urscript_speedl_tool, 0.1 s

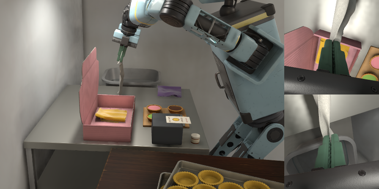R -84 362 1645, -28 96 0, -96 -28 3, 2. L -90 360 1430, -27 96 2, 96 27 -4, 2. Base. Camera 580, 1 35 94, 100 -3 0

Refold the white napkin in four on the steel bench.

speedl(in_tool([0.002, -0.070, -0.001, -0.05, -0.02, -0.02]), a=5) # right
rq_move(253) # right
speedl(in_tool([-0.002, 0.073, 0.004, 0.05, -0.02, -0.03]), a=5) # left
rq_move(255) # left
set_base([0.000, 0.000, 0.00])
